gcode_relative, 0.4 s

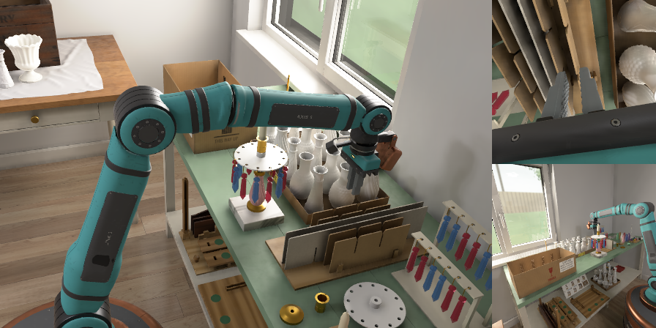R 776 -182 179, 0 0 -100, 17 99 0, 16. Base. Camera -90 -940 962, 47 69 -55, 85 -52 6

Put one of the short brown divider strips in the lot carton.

G91 G1 X0.3 Y0.0 Z-45.8
